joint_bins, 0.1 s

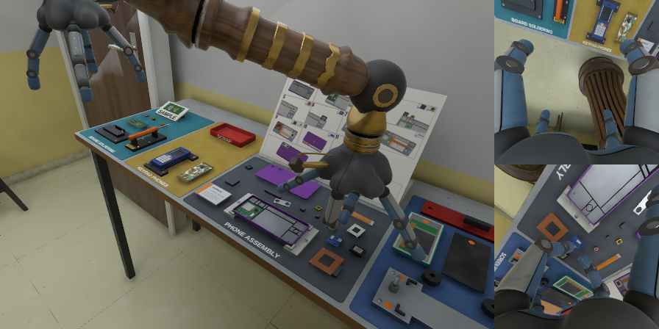R joints -52 58 127 109 -45 -72 -52, 468 -332 56, 1 0 -100, 92 -38 1, 22, tips 0 -21 179, 146 0 158, 0 21 179, -146 0 157. L joints 72 38 -89 123 43 -116 168, 523 267 269, 0 0 -100, 61 -79 0, 195, tips 0 110 179, 110 0 179, 0 -110 179, -110 0 179. Torso joints 577. Camera -20 -267 469, 82 23 -53, 29 -96 3

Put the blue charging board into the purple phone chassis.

128 127 128 126 129 129 128 28 128 128 128 128 128 128 128 128 128 128 128 128 128 128 128 128 128 128 128 255 128 128 128 128 128 128 128 128 128 128 128 128 128
